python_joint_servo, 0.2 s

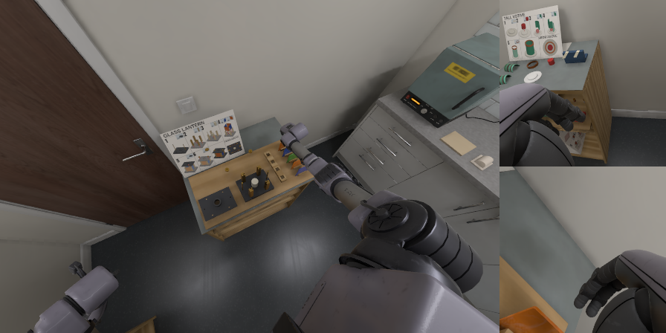R joints 18 33 47 13 -34 5, 478 -671 991, -10 -26 -96, 94 -35 0, 44, tips 15 17 124, 23 76 125, 5 77 125, -11 40 66, -27 38 59. L joints 11 19 113 161 112 -82, 479 359 1159, 34 0 -94, 19 -98 7, 96, tips 15 12 123, 26 -105 124, 5 -106 125, -16 -106 122, -40 -102 103. Torso joints 728. Base. Camera 204 -47 1822, 32 -34 -88, -73 -69 0
right.servo_j([0.310, 0.579, 0.815, 0.227, -0.596, 0.085])
right.gripper.move(0.044)
right.move_thumb(0.015, 0.017, 0.124)
right.move_index(0.023, 0.076, 0.125)
right.move_middle(0.005, 0.077, 0.125)
right.move_ring(-0.011, 0.040, 0.066)
right.move_little(-0.027, 0.038, 0.059)
left.servo_j([0.189, 0.329, 1.977, 2.812, 1.954, -1.438])
left.gripper.move(0.096)
left.move_thumb(0.015, 0.012, 0.123)
left.move_index(0.026, -0.105, 0.124)
left.move_middle(0.005, -0.106, 0.125)
left.move_ring(-0.016, -0.106, 0.122)
left.move_little(-0.040, -0.102, 0.103)
torso.move(0.728)
base.move(0.000, 0.000, 0.000)

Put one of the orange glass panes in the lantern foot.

right.servo_j([0.335, 0.567, 0.763, 0.211, -0.570, 0.074])
